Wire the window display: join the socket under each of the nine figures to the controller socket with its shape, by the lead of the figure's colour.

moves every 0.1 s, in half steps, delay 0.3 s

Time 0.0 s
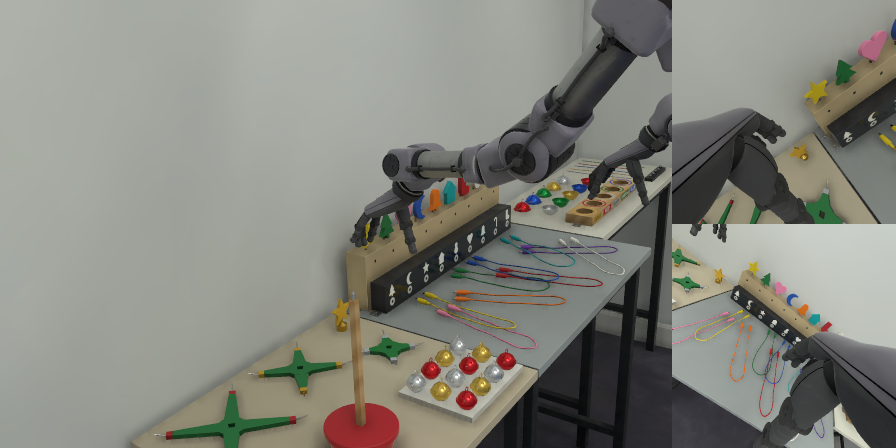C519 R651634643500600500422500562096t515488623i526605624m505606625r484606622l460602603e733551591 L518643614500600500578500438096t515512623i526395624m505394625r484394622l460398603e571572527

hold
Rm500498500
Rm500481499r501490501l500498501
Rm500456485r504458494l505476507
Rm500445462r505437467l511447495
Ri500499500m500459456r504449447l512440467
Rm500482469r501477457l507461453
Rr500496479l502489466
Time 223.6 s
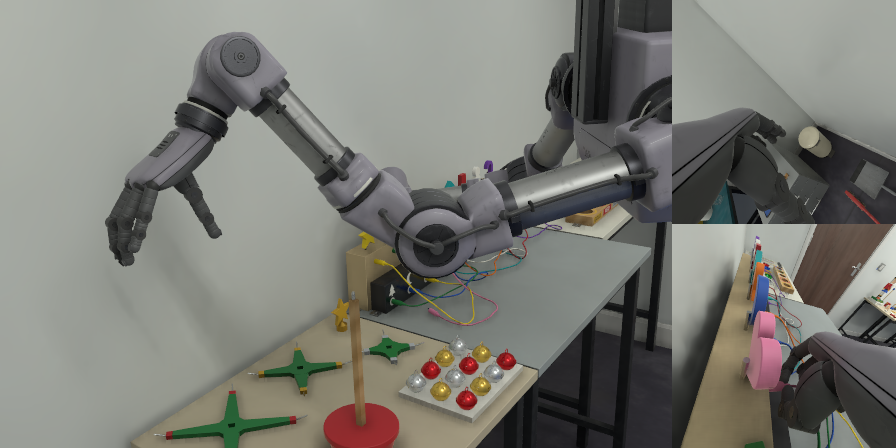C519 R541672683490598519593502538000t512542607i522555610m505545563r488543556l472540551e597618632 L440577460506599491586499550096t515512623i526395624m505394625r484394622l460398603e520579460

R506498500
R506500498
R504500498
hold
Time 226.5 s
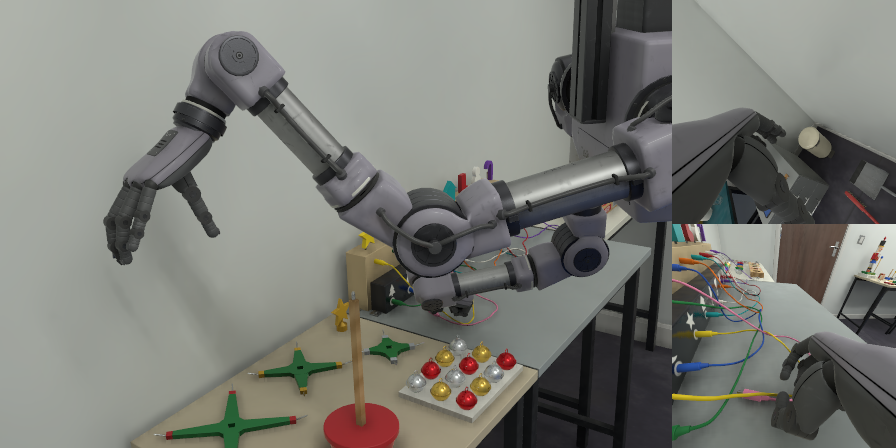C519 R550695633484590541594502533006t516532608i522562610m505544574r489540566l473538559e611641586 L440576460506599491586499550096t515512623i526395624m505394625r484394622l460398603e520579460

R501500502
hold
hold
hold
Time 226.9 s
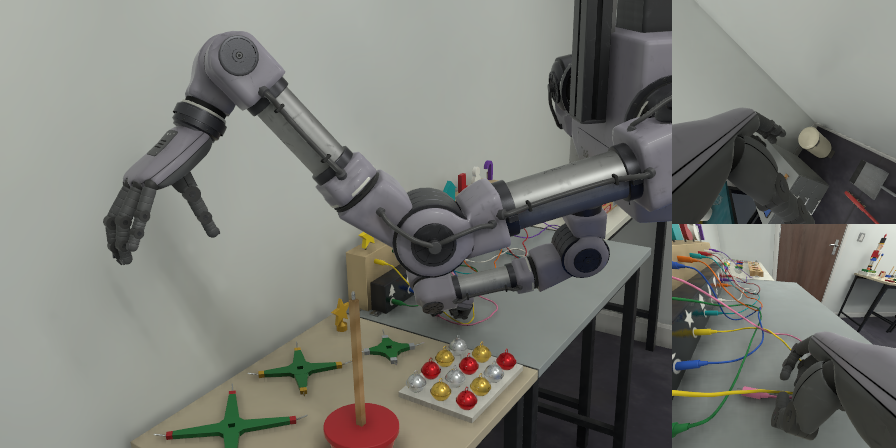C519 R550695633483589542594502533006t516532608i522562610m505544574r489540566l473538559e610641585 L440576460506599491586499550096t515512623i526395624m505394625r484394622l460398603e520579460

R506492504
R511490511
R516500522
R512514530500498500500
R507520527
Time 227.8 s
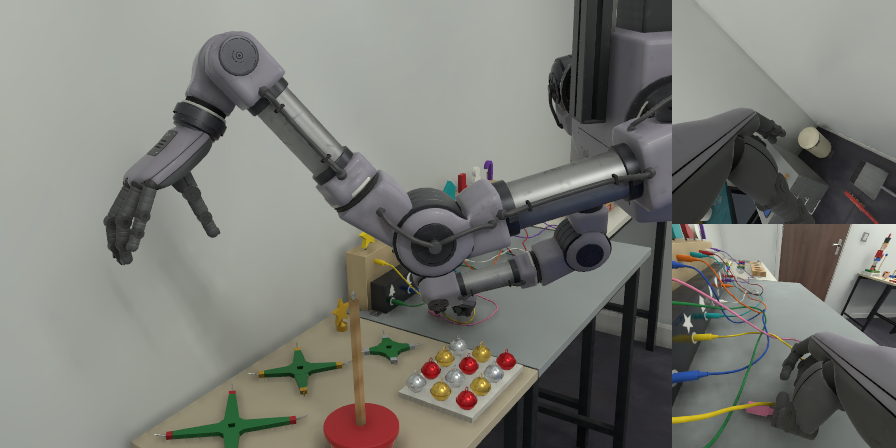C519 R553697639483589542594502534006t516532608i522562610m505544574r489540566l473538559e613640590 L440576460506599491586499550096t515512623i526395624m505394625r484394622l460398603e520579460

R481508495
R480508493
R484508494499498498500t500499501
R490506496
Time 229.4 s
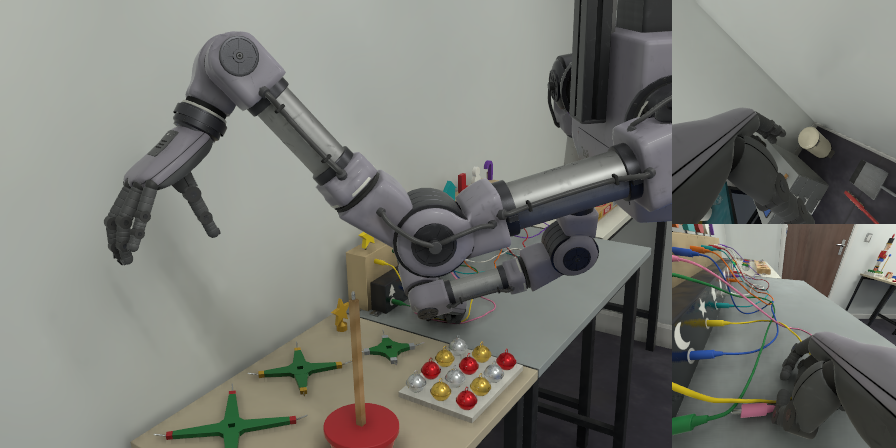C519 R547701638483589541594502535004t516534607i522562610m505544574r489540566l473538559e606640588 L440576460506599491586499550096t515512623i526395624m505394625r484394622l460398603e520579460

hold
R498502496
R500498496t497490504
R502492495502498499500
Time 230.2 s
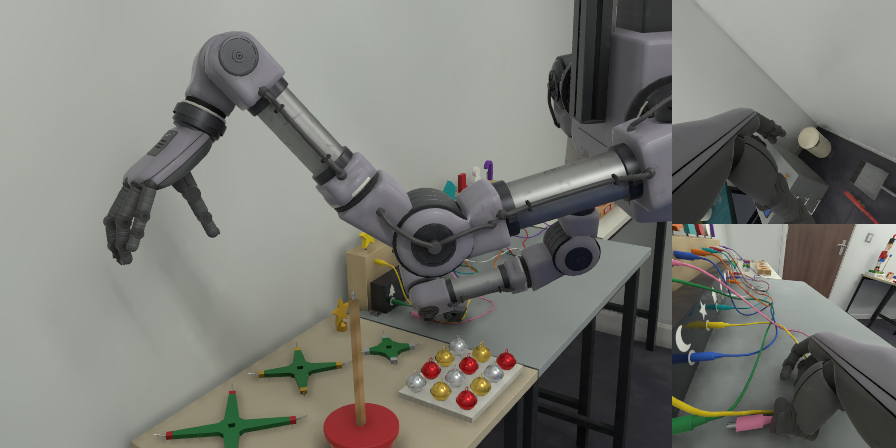C519 R547699637482589541593502536014t514524611i522562610m505544574r489540566l473538559e607640588 L440576460506599491586499550096t515512623i526395624m505394625r484394622l460398603e520579460

R482482462500494500500
R473488455500496500500
R475496467502496499500t501502499
R484500483
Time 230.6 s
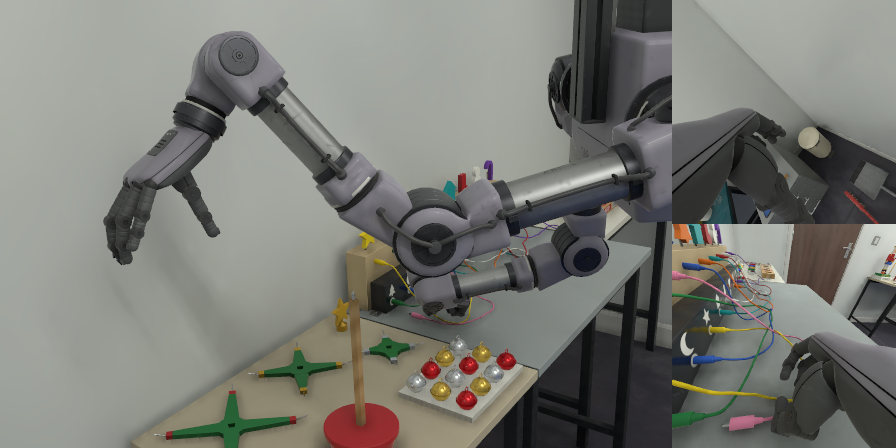C519 R547695634480589540591502541009t514529610i522562610m505544574r489540566l473538559e611641586 L440576460506599491586499550096t515512623i526395624m505394625r484394622l460398603e520579460

R492500490500498500500
R493500494
hold
hold
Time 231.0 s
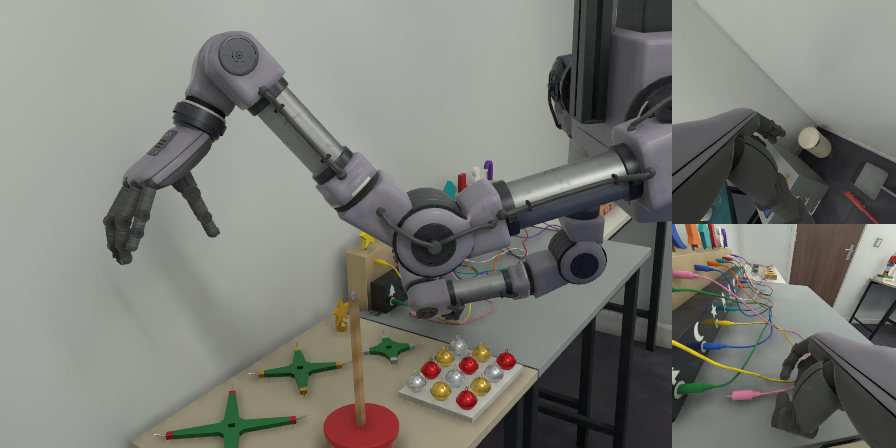C519 R543693627480589540590501543006t515532608i522562610m505544574r489540566l473538559e607641580 L440576460506599491586499550096t515512623i526395624m505394625r484394622l460398603e520579460

hold
R496504510500498500500
R488510522500496500500
R483518531500494500500
R481522532500492500500
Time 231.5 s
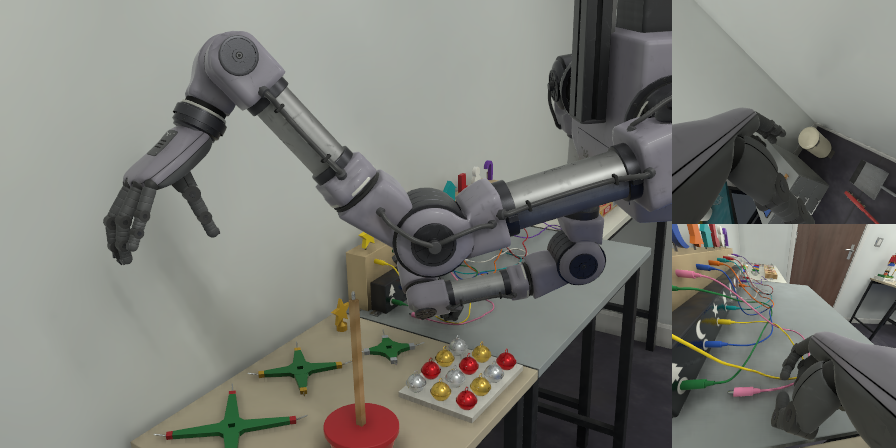C519 R542693627479589540590501543006t515532608i522562610m505544574r489540566l473538559e606642579 L440576460506599491586499550096t515512623i526395624m505394625r484394622l460398603e520579460

R485524521500492500500
R491522515500494500500
R495516509501496502500
R498512510
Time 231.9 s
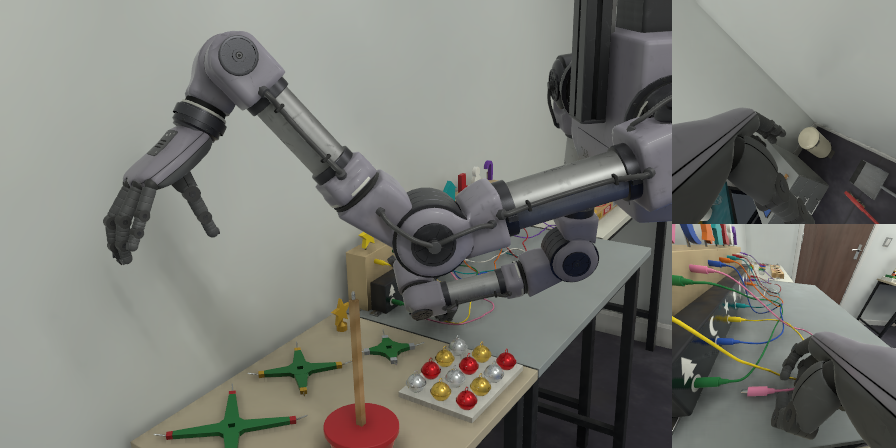C519 R539697632478589539588501547006t515532608i522562610m505544574r489540566l473538559e604641583 L440576460506599491586499550096t515512623i526395624m505394625r484394622l460398603e520579460

R500510506
R502508504
hold
hold
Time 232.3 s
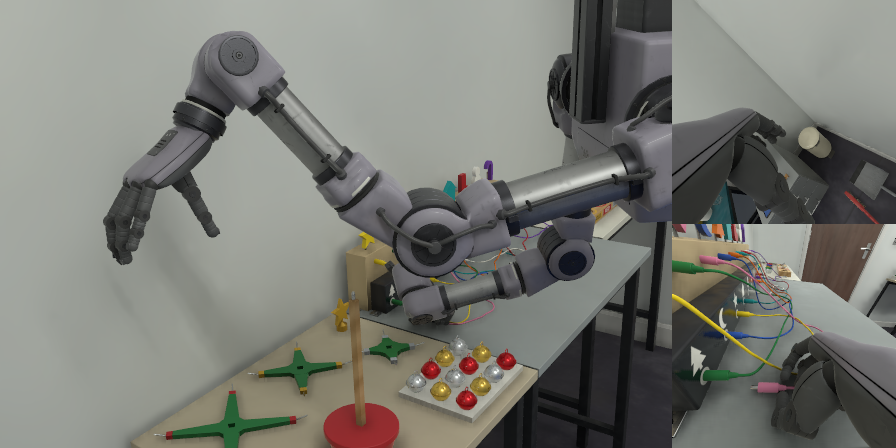C519 R538700635476589539587502549006t515532608i522562610m505544574r489540566l473538559e603641584 L440576460506599491586499550096t515512623i526395624m505394625r484394622l460398603e520579460

Rt500499501
hold
Ri500498500
R503506501t500503501i500495500
Rt500504501
R503508501499500498500i499495500
R503510501i499495500
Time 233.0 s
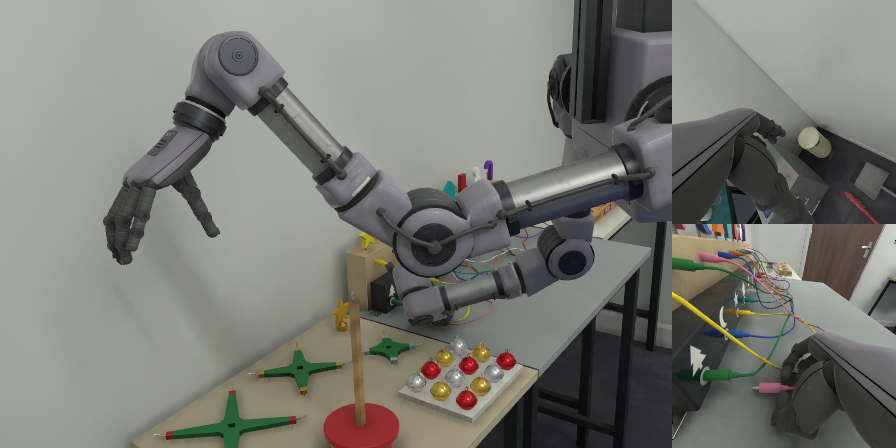C519 R538701635476589539587502550006t516532608i522561609m505544574r489540566l473538559e603641584 L440576460506599491586499550096t515512623i526395624m505394625r484394622l460398603e520579460

Rt499502501i500495500
Rt499500500i500498499
Rt500503499i500495497m500500498r500500499l500500499
Rt500506498i500493496m500500497r500500497l500500497
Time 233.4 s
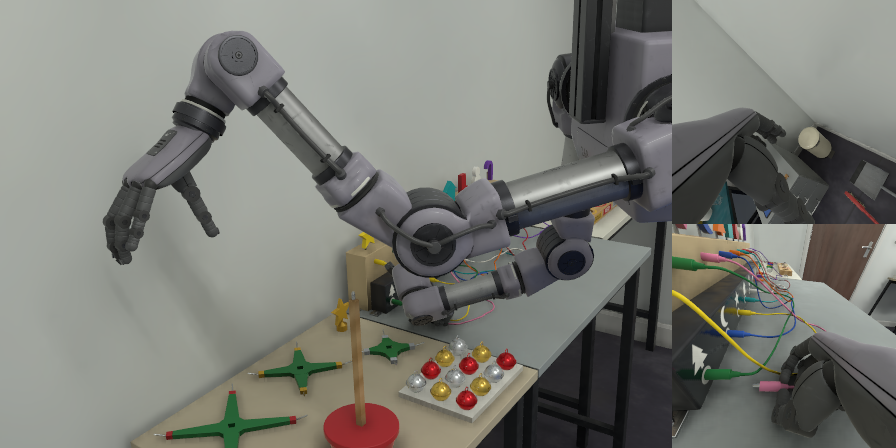C519 R537701635476589539587502550000t517535608i522555610m505544574r489540566l473538559e603641584 L440576460506599491586500550096t515512623i526395624m505394625r484394622l460398603e520579460

Rt500508498i499492495m500500497
R507500497t500511496i499489493m500500497r500500497
R510492494m500500497r500500497l500500498
R512476488t501512495i499489493m500500497l500500498
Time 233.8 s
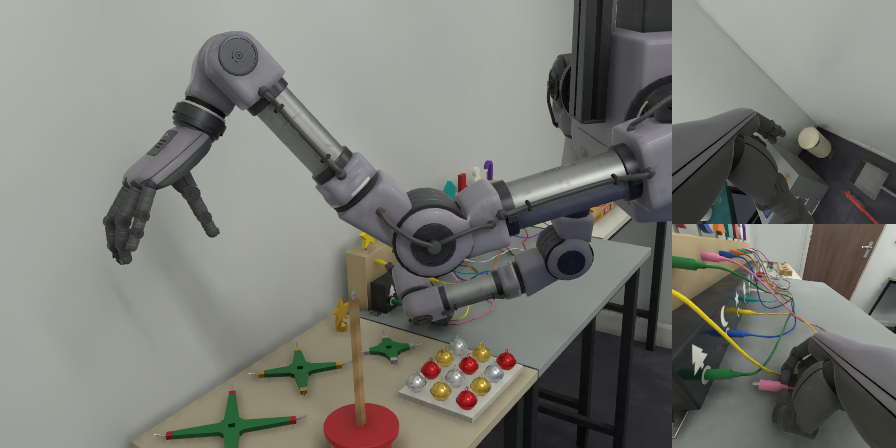C519 R537701635476589539587502550000t516534607i522554610m505544572r489540565l473538558e603641584 L440576460506599491586500550096t515512623i526395624m505394625r484394622l460398603e520579460

R511456489t502506498i499493496m500500497r500500497l500500498
R510436492503492492500t502503500i500496498m500500497l500501498
R514424498506482482500t502504499m500500497r500501497l500501498
R527420519506478478500t502506498i499494496m500500497l500501498
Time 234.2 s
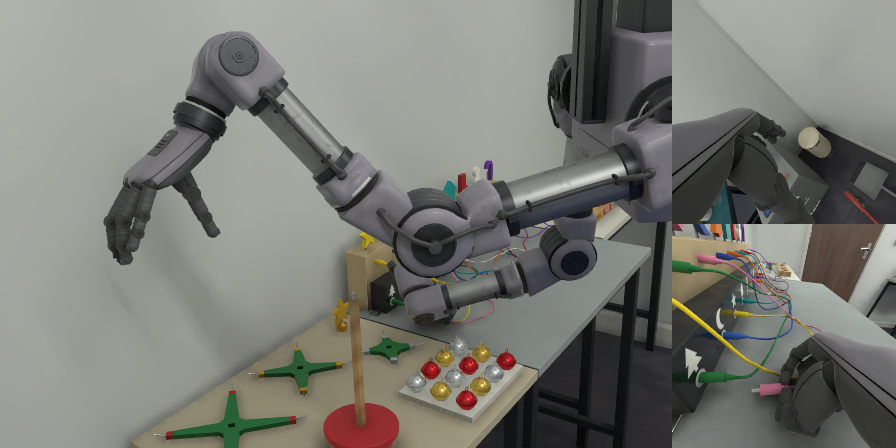C519 R539699634476589538587502550000t514538606i521552609m505544569r489540561l473538555e604641584 L440576460506599491586499550096t515512623i526395624m505394625r484394622l460398603e520579460

R544426544506478478500t502507497i499492495r500501498l500501498
R556442572508476477500t502509497i499491495m500501498r500501498
R562462587508476477500t503510496i499490494r500501499l500501499
R564478592509478479500t503511495i499489493r500501499l500501499
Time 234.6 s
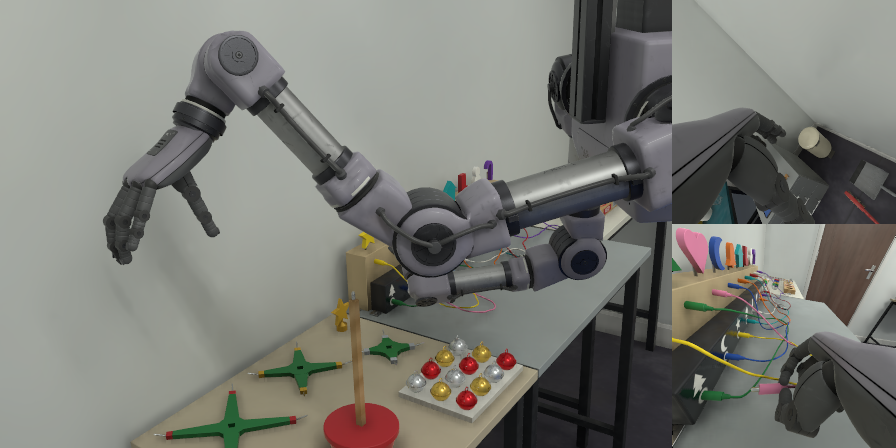C519 R542685634481590539581492558000t514537607i521552609m505544565r488541558l473539553e610641585 L440576460506599491586500550096t515512623i526395624m505394625r484394622l460398603e520579460

R563488595509478479500t503507497i499492495
R564494597508478477500t503504499i500494497
R563496595507480480500t503505498
R563498595504486488500
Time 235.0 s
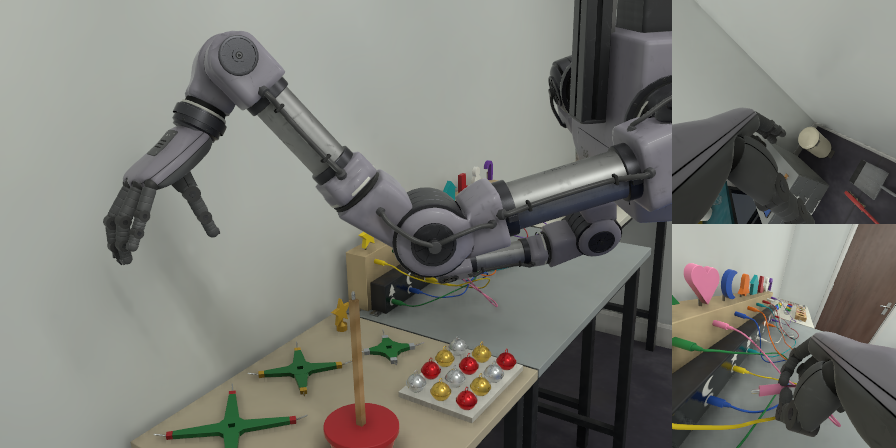C519 R555676650488591541568478570000t514538607i521552610m505545563r488542556l472540551e623634602 L440576460506599491586499550096t515512623i526395624m505394625r484394622l460398603e520579460

R563500595t502507497i499493495
R562500598t502508497i499492495
R560502598500502500500t502509496i499491494
R560504596495510504500t503510495i499490493
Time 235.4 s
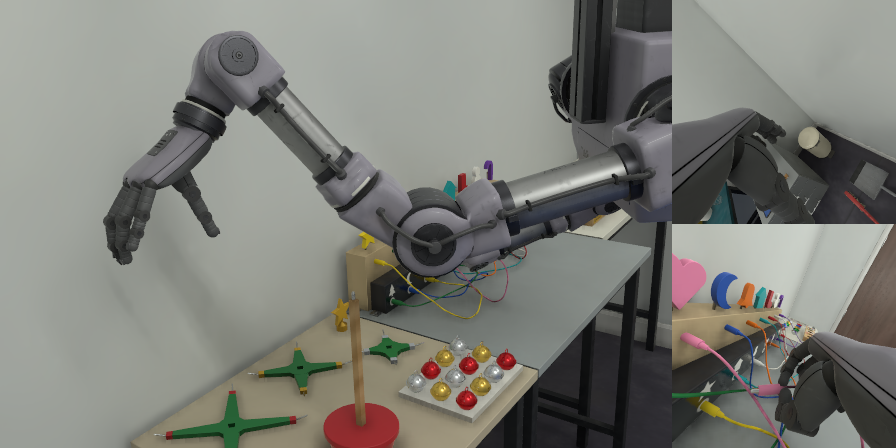C519 R568675670494590544554466577000t514538608i521552610m505545563r488543556l472540551e635619623 L440576460506599491586499550096t515512623i526395624m505394625r484394622l460398603e520579460

R558506597490518506500t503511495i499489493
R554518599487526510500t504511494i499488492
R546534596484530513500
R537554578482534514500t504510495i499489493
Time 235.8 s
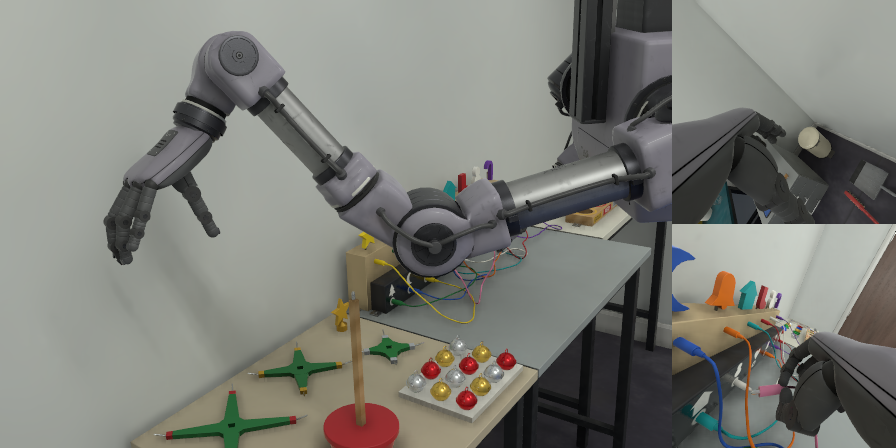C519 R581676690494590543556468576000t513538608i521551610m505545563r488543556l472540551e637596642 L440576460506599491586499550096t515512623i526395624m505394625r484394622l460398603e520579460

R524564562482534514500t503507497i499493496r500500501
R512566540482532514500t503504499i500495498m500500502r500499502l500499502
R507560527482532514500m500499504r500499504l500499503
R503544518483530511500
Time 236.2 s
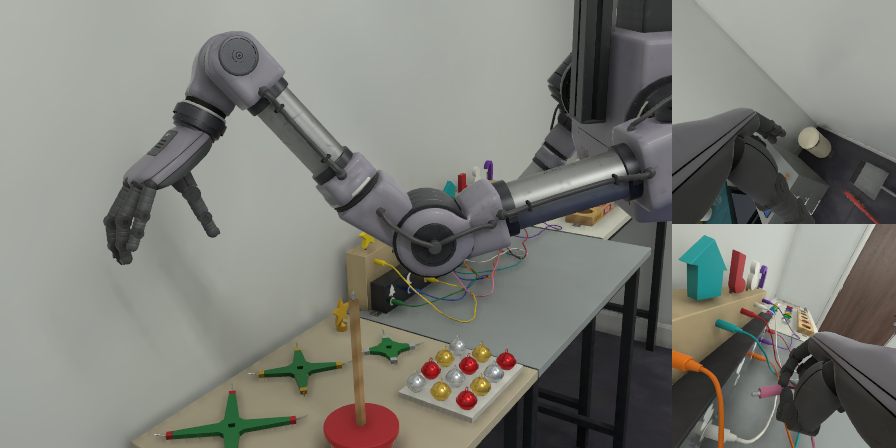C519 R590682710494594534573481566000t513538608i521551610m505545563r488543556l472540551e631590648 L440576460506599491586499550096t515512623i526395624m505394625r484394622l460398603e520579460

R501530513485528511500i500494496m500499503r500499503l500499502
R500518506489520509500m500500502l500499502
R501512502493512505500
Rt502506497
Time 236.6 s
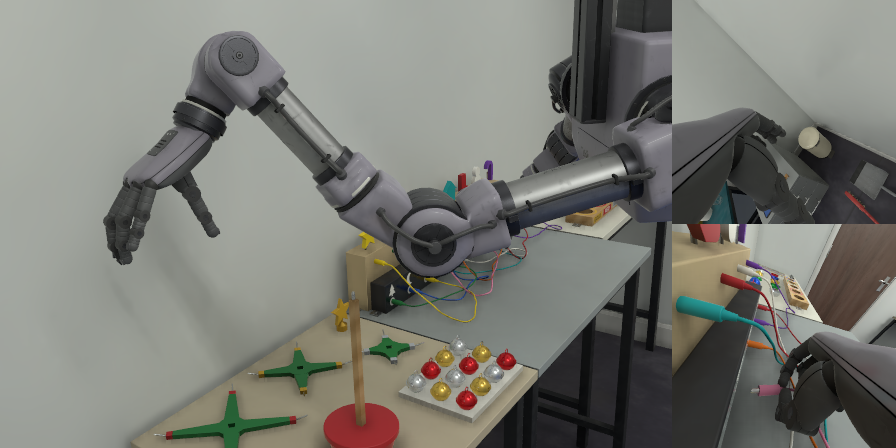C519 R592694717491597523587496549000t514537609i521551611m505544566r488542559l473539553e622604642 L440576460506599491586500550096t515512623i526395624m505394625r484394622l460398603e520579460

Rm500500499r500501499l500501499
R500500500m500500498
Rr500501498l500501498
R498500501
